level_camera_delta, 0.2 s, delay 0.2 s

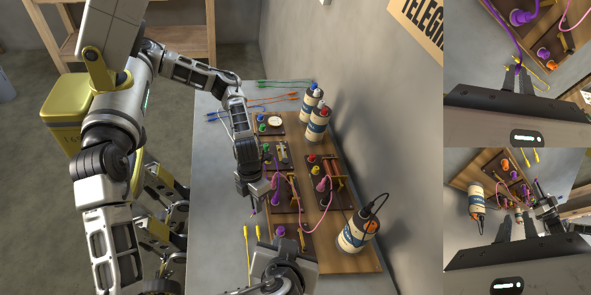R 125 586 240, 23 67 71, -95 0 30, 24. L 91 753 423, 17 95 -25, 53 -30 -79, 11. Base. Camera 845, -1 75 66, 100 2 0

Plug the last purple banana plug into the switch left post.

R500500500 L529478477521535455489
